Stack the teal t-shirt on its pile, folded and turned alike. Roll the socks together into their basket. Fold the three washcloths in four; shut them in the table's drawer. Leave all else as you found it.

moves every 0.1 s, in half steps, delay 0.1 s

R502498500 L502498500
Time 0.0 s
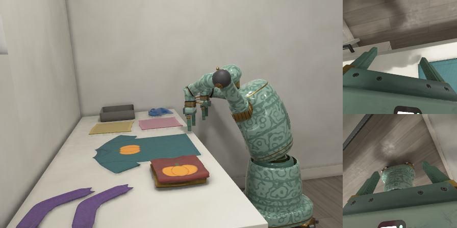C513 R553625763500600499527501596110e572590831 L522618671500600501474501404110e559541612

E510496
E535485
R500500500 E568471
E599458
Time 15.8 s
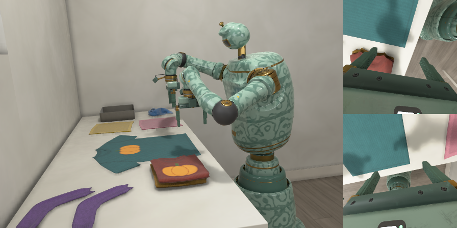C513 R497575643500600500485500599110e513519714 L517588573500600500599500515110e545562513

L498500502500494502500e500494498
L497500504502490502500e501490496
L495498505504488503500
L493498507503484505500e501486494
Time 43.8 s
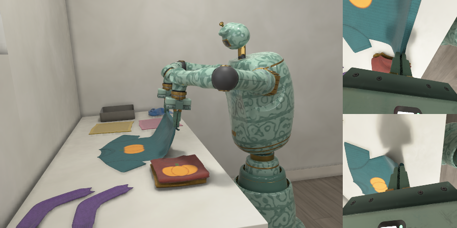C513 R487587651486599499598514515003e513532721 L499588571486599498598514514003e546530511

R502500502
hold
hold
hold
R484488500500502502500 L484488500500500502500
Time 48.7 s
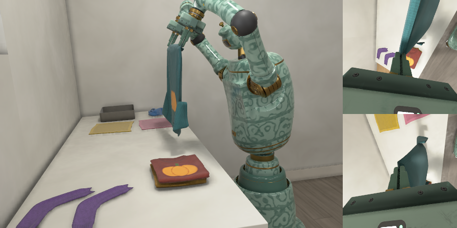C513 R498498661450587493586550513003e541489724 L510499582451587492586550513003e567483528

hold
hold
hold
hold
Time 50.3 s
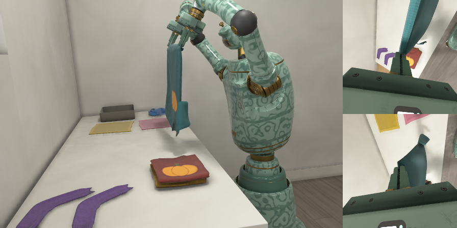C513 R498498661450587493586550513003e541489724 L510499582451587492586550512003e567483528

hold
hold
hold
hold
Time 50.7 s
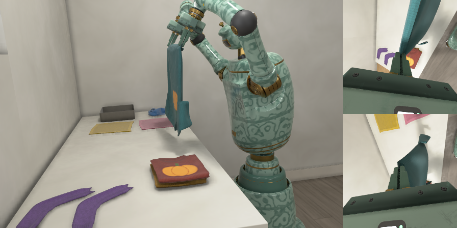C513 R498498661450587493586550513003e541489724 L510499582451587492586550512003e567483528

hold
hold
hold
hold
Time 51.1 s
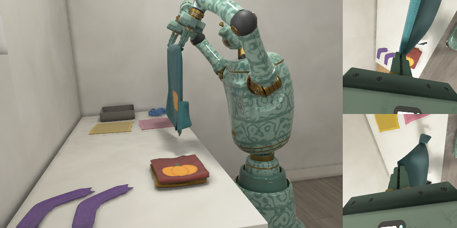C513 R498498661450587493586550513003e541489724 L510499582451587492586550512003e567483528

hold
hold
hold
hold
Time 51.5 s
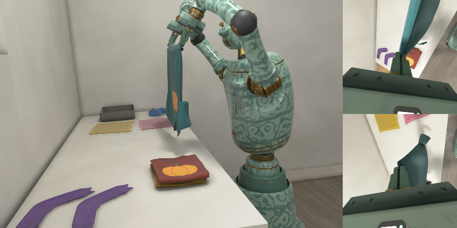C513 R498498661450587493586550513003e541489724 L510499582451587492586550512003e567483528

hold
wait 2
R514500502 L514500502
R528502504500500498500 L528504504500500498500e501502492
R540506506 L540506506e498508490
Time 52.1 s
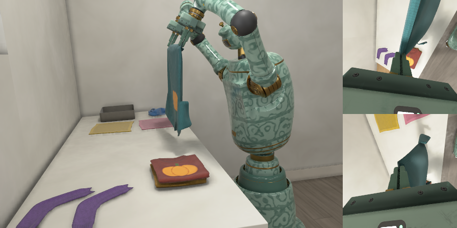C513 R499498661451587493586550513003e542489725 L510499582451587492586550513003e567483528

R544510505498500498500 L544510505500498498500e496510489
R540514504499500496500 L538514504501498496500e498510490
R532514505501500496500 L530516503
R520518503501500496500 L520520501501500496500
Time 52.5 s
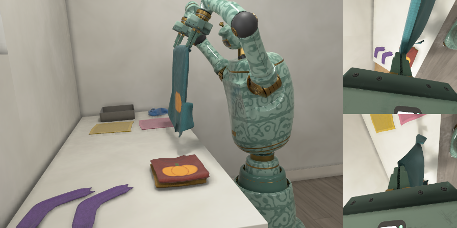C513 R507500663452587492587548512003e544489728 L519501583452587493586549513003e567485526

R510522502501500496500 L512522502501500496500
R500528500501500496500 L500528500501500496500
R494532499501500496500 L494532499501500496500
R490536497501500496500 L490536498501500496500
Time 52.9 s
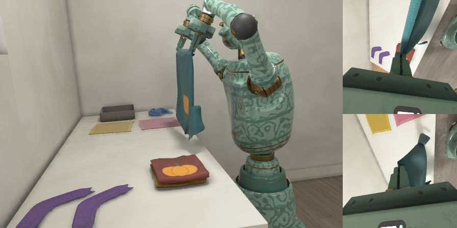C513 R509505663455589493588546513003e543491729 L521506584454589493588546513003e566487524

R490536498501500496500 L488536498501500496500
R488536498501500496500 L488536498501500494500
R488534498501500494500 L486534498
R486532498 L486532498501500496500
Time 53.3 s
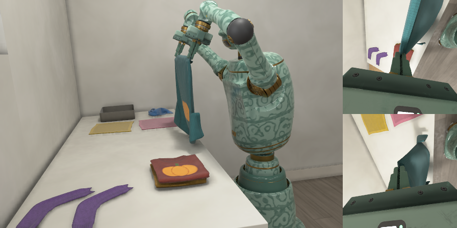C513 R507513663458590493589543513003e539495730 L518514583458590493589543514003e562491522

R484532498501500496500 L484530496501500494500
R482530497501500496500 L482530497501500494500
R482530497501500494500 L482530497501500496500
R480528497501500494500 L480528497501500496500
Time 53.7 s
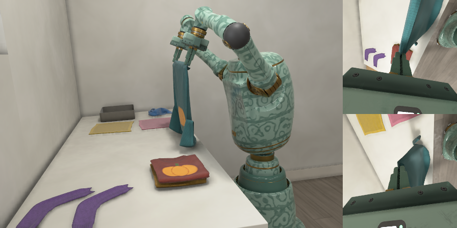C513 R503520662461592494591540513003e536498730 L515521583461592494591539514003e558495521

R480528497501500496500 L480526497501500496500
R478528497501500496500 L478526497501500496500
R478528497501500496500 L476528496501500496500
R478526497501500496500 L476528496503500494500
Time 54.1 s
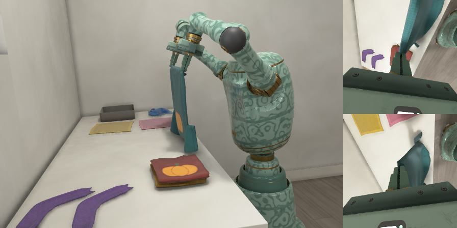C513 R498526661465593495592536513003e533501730 L510528582464593494592536514003e555498521

R478526497501500496500 L479526495503500494500
R476526496501500494500 L479526495501500496500
R476528496 L476526496501500496500
R478528497501500496500 L476526496501500496500
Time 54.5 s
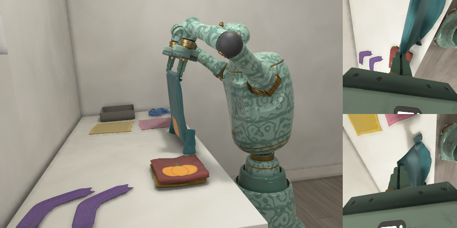C513 R493532660468595495594532513003e529504729 L505534581468595495593532514003e552502520

R478526497501500496500 L478526497501500496500
R478526497501500496500 L480526497501500496500
R478526497501500496500 L478526497501500496500
R478526497501500496500 L476526496501500496500
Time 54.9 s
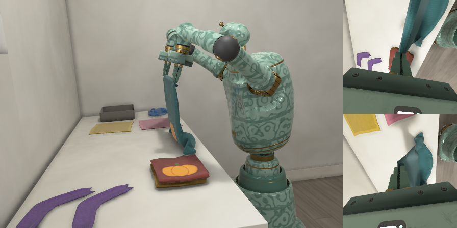C513 R488538660471596496595529514003e526507727 L500539580471596496594529515003e549505521

R478526497501500496500 L476524496501500496500
R478526497501500496500 L478524497501500496500
R476524496501500496500 L478524497501500496500
R476524496501500496500 L476526496501500496500
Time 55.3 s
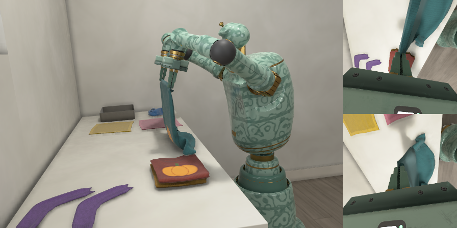C513 R483544659474597496596526514003e523510726 L495545580474597496595526515003e546508521

R476526496501500496500 L477524494501500496500
R476526496501500496500 L476524496501500496500
R478524497501500496500 L476522496501500496500
R482518499 L482518497501500496500
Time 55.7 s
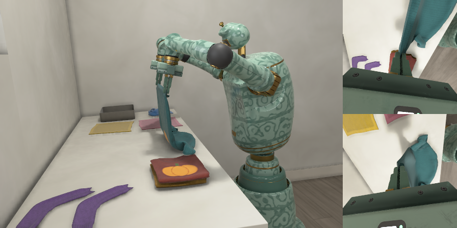C513 R477549658478597496596523514003e520512723 L489551579477597496596523515003e543511522

R488512500500500498500 L488512498
R496504499 L496504499
L500500500
hold
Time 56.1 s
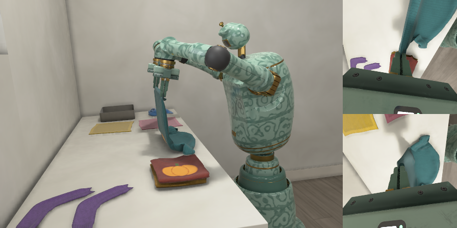C513 R474552658479598497597521514003e519514722 L486554578479598497597521515003e541513523

L502500500500500498500
hold
hold
hold
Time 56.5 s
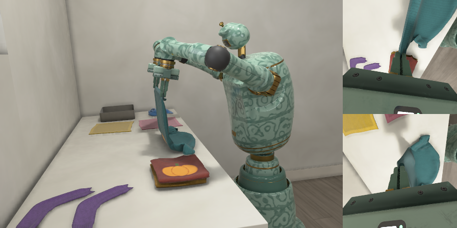C513 R474552658479598497597521514003e519514722 L486554578480598497597521515003e541513524

hold
L500498500
hold
hold
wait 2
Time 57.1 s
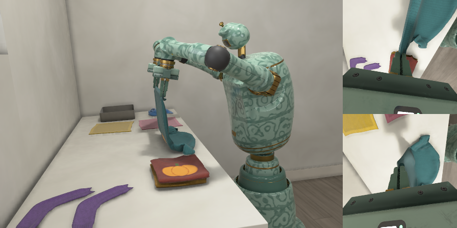C513 R474552658479598497597521514003e519514722 L486554578480598497597521515003e541513524

hold
R502498500
R504498501 L504498499 B501500500
R506498499 L508498499 B502499500
R510498500 L510498500 B504499500
R512498500 L512500500 B506499500
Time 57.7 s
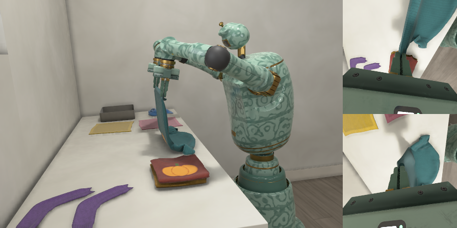C513 R475552657479598497597521514003e519514722 L486554578480598497597521515003e541513523

R516498498 L516500498 B508498500
R519500497500500498500 L519500497 B509497501
R522500499 L522498499 B510497501
R524500500 L524498500 B511497500
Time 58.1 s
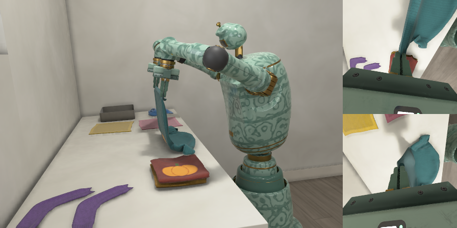C513 R474552657480598497597521514003e516513723 L486554578479598497597521515003e539513522

R527498498 L527498496 B512497500
R529498496 L529500496 B513497500
R531498497 L531500499 B515496500
R533498497 L531498497 B516496501
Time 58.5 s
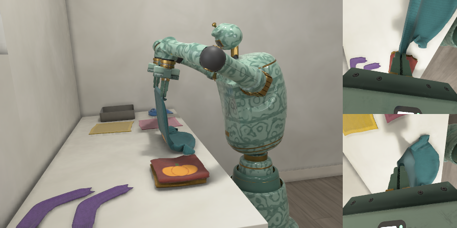C513 R475552657479598497597521514003e512513725 L486554578479598497597521515003e537513520

R533500499 L531498499 B516496501
R535500497 L533500497 B516496500
R535498495 L535500497 B516496500
R533498497 L535500497 B516496501
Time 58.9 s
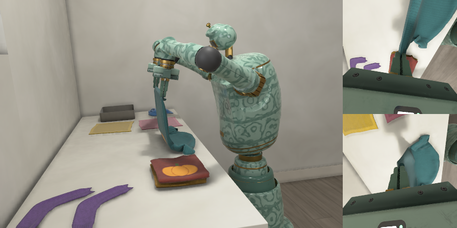C513 R475552657480598497597521514003e506513727 L486554578479598497597521515003e532513518

R533498497 L535498497 B516495501
R535498497 L533498497 B516495500
R533498499 L533498499 B515496500
R531498499 L531500497 B515497501
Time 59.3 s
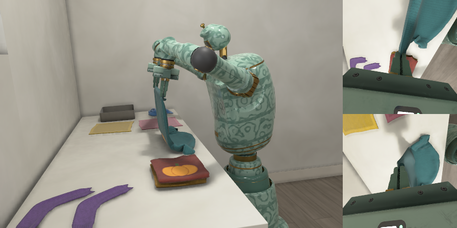C513 R474552658479598497597521514003e499513729 L486554578479598497597521515003e528513516

R531498497 L529500496 B514496501
R527500496 L527500496 B513496500
R524500500 L526498500 B512497500
R524498500 L524498500500502500500 B511498500
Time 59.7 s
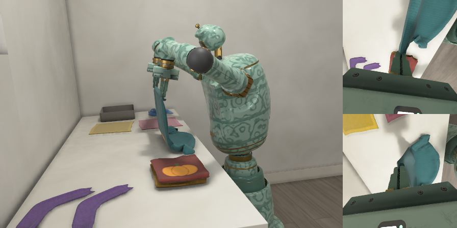C513 R474552658479598497597521514003e493512730 L486554578479598497597521515003e525513514

R521498497 L521500497 B509498501
R517500497 L517500497 B508498501
R514498498 L514498500 B506498500
R512498500 L510498500 B505498500
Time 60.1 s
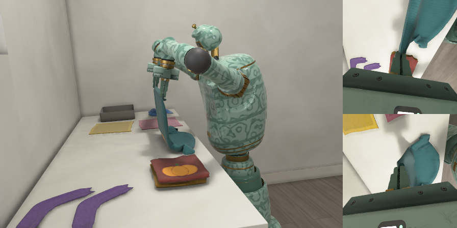C513 R474552657480598497597521515003e489512730 L486554578479598497597521515003e522513513

B503499500
R504500501 L504498501
hold
hold
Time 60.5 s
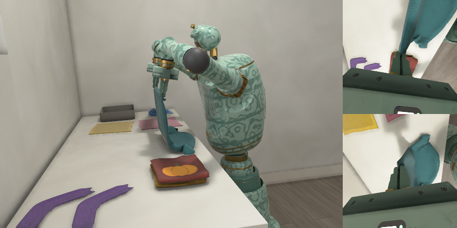C513 R474552657480598497597521515003e488512730 L486554578479598497597521515003e521513513

R502498500 L502500500
hold
hold
hold
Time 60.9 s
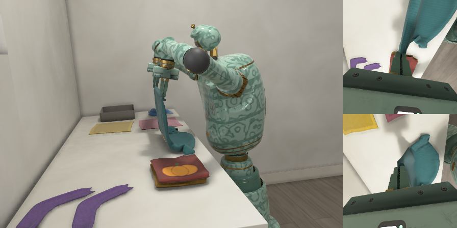C513 R474552657480598497597521515003e488512730 L486554578479598497597521515003e521513513

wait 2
R492508499 L492506499
R482518497 L482516497
R470528497 L470526495
R464532496 L464532494
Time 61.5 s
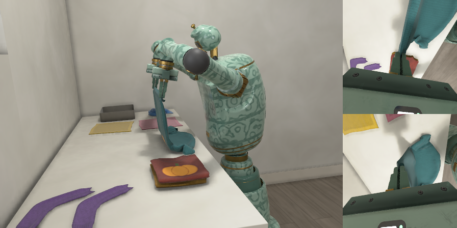C513 R472554657480598497597520515003e487513730 L484555578480598497597521515003e521514513

R462534496 L462534494
R464536496 L462534494
R462536496 L462534494
R462536494 L462534494
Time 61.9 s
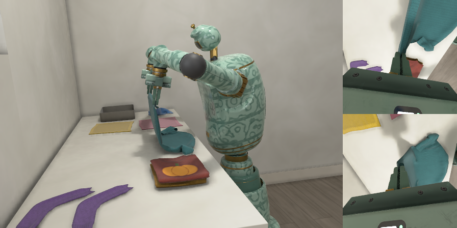C513 R464561656480598497597520514003e485517729 L476563577480598497597520515003e518518513

R462536494 L460536494
R464536496 L462536494
R462534496 L462534494
R462536496 L462534494
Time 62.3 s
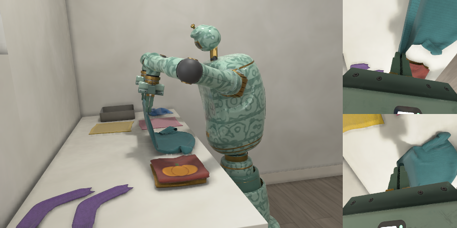C513 R456569655480598497597520514003e482521727 L467571575480598497597521515003e515523514

R462536494 L462534494
R462536494 L462536494
R462536494 L462536494
R464536496 L462536494
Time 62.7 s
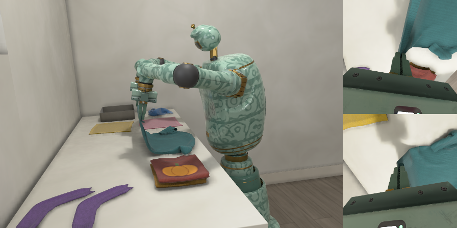C513 R447577654480598497597520514003e479526724 L459578574480598497597520515003e511527516

R464536494 L462534494
R464536494 L464534494
R462536494 L462536494
R462538494 L462536494
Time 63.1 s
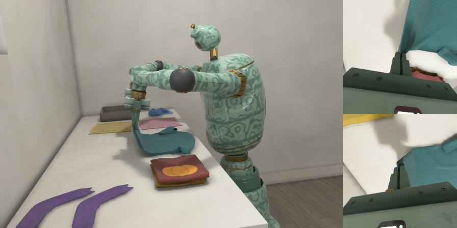C513 R439585653480598497597520514003e477530721 L451586573480598497597520515003e508531518

R464536496 L462536494
R464536496 L462536494
R464536494502500502500 L462536496
R462534494 L462536494
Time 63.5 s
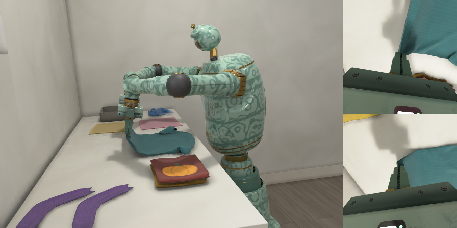C513 R431593651480598497597520514003e474535718 L443594572480598497597521515003e504536521

R462534494 L462534494500502500500
R460534496500500500500 L462534494
R462534494500498498500 L462532494500500500500
R462534494 L462534494500500498500
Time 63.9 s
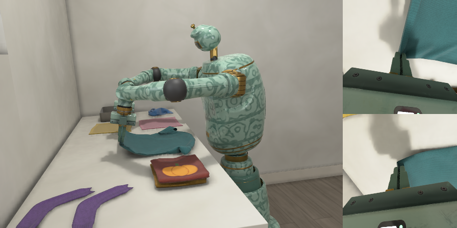C513 R422601650480598497597520514003e472540712 L434602570480598497597520514003e501540526

R462534494500500498500 L460534494500500498500
R460532496 L460534494500500498500
R460530496500500498500 L460532494500500498500
R460530494500500498500 L459530493500500498500
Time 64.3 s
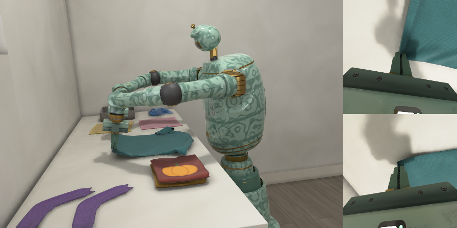C513 R414609649482598497597518515003e470544705 L426610569482598497597518514003e497545532

R459530493500500498500 L457528493501500496500
R459528493501500496500 L459526493501500496500
R466520495 L468522495
R478512497502500498500 L478514497500500498500
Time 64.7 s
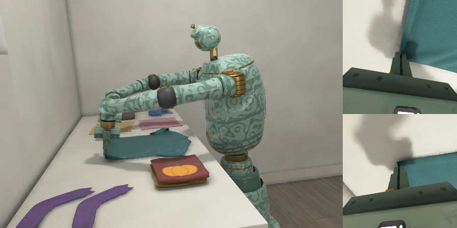C513 R405615647485599497598515515003e469549694 L417617568485599498598515514003e492550543

R490504500 L490504498
hold
L500498500
hold
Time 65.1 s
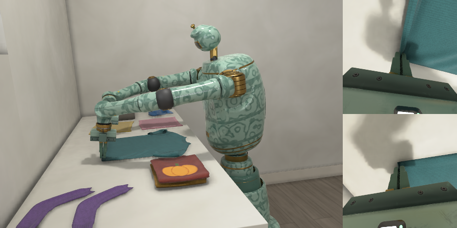C513 R402617647486599498598514515003e469551688 L414619567486599498598514514003e490552549

R500498500
hold
hold
R502500500500500500514 L502498500500500500514
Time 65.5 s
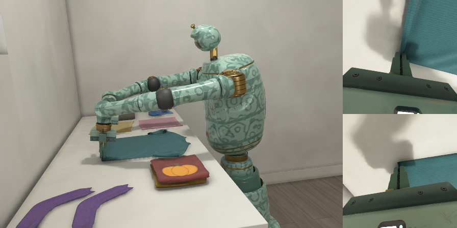C513 R402617647486599498598514515003e469551688 L414619567486599498598514514003e490552549

hold
R500498498 L500498500
hold
R502498498500500500528 L500500500500500500528
